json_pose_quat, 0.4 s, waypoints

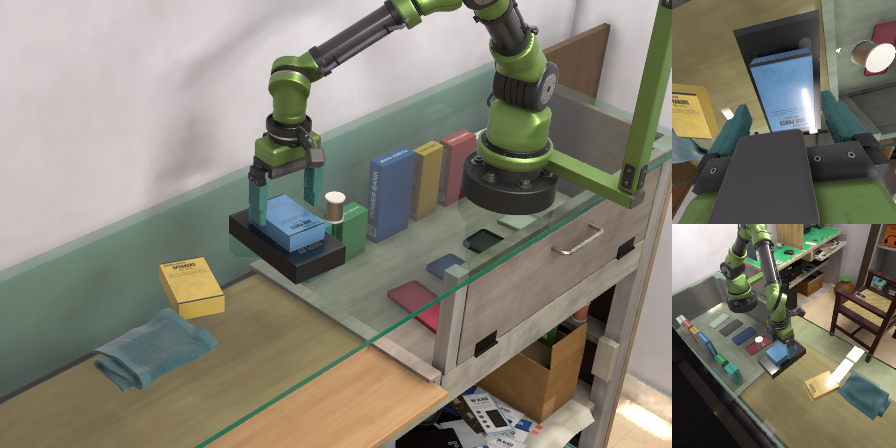R 437 -126 85, 1 0 -100, -99 11 -1, 94. Camera 1499 947 1014, -63 -57 -54, -70 72 6
{"arm": {"position": [0.437, -0.126, 0.085], "rotation": [0.002, -0.666, 0.746, -0.002], "gripper": 0.094}}

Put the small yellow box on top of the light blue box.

{"arm": {"position": [0.516, -0.126, 0.109], "rotation": [0.018, -0.620, 0.784, -0.027]}}
